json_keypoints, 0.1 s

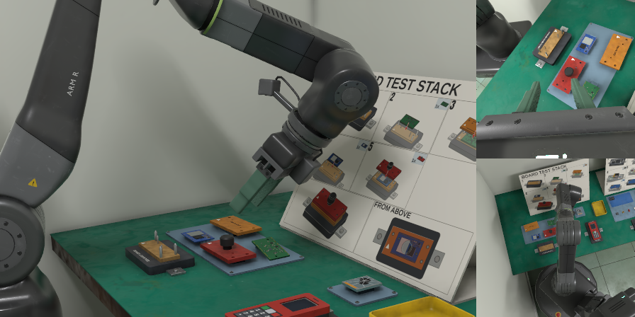R 320 -235 107, -12 65 -75, 99 8 -9, 51. Camera -600 -779 392, 84 51 -20, 51 -86 -4
{"arm": {"points": [334.3, -312.2, 197.0, 284.5, -237.6, 109.7, 354.9, -231.8, 103.3]}}

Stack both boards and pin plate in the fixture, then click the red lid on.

{"arm": {"points": [336.9, -310.0, 185.7, 316.0, -227.2, 94.2, 385.3, -242.4, 92.1]}}
